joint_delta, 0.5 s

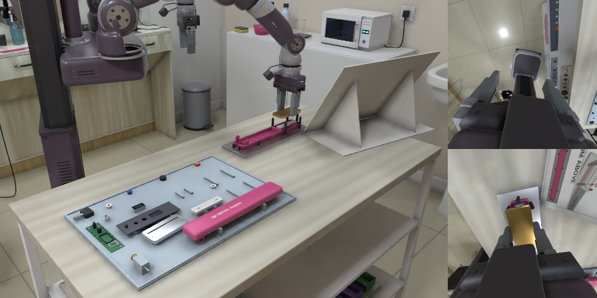R joints 6 59 25 49 0 47 -28, 575 -242 81, -1 0 -100, 38 -92 -1, 45. L joints -17 11 16 127 0 26 17, 334 108 235, 0 0 -100, 0 -100 0, 94. Torso joints 822. Base. Camera -70 -1414 572, 30 85 -43, 94 -34 0

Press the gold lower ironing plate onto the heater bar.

R499509499494498496501490 L500501500499501501499500 B500500500
